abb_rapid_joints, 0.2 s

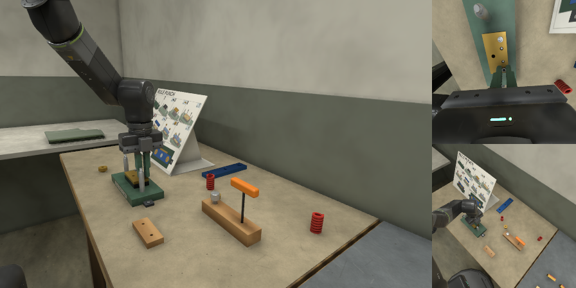R joints -54 42 89 0 49 -48, 404 360 59, 0 0 -100, 98 21 0, 9. Torso joints 485. Base. Camera 330 -331 342, 38 88 -28, 92 -39 2
MoveAbsJ [-53.9,42.5,88.5,-0.4,49.0,-48.1], vmax, fine, tool0;
g_MoveTo 8.6;
Set_torso [485.2];
Set_base [0.0,0.0,0.0];

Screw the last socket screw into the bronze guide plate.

MoveAbsJ [-53.9,42.4,88.5,0.0,48.9,-18.1], vmax, fine, tool0;
g_MoveTo 0.0;
Set_base [0.0,-0.1,0.0];
